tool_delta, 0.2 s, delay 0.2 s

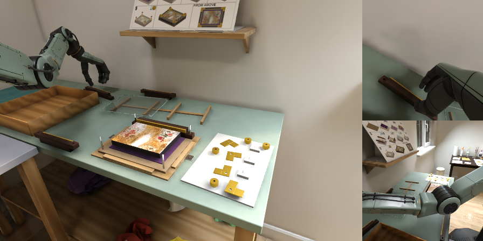R -454 332 1110, 0 100 -1, 61 0 79, 36, tips 19 29 149, 27 84 150, 5 84 150, -16 84 145. Base. Camera 411, -2 46 89, 100 3 0

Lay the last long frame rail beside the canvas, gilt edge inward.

R506503512499501501500t500500500i500501500m500500500r500500500
